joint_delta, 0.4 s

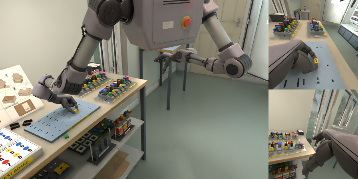R joints -46 11 139 17 -26 17, 316 -239 211, 45 38 -81, 89 -17 42, 96, tips 15 -12 123, 26 105 124, 5 106 125, -16 106 122, -40 102 103. L joints 13 26 65 72 -91 -50, 384 333 33, -48 -35 -81, -66 75 7, 6, tips 14 -31 124, 22 -60 126, 5 -45 63, -12 -43 56, -28 -40 51. Torso joints 641. Base. Camera -683 526 655, 78 -44 -44, -51 -86 -3

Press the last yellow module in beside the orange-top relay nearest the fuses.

Ri500500500r500500500 L500500500500500500503t500502500i500498500m500501500r500501500l500500500
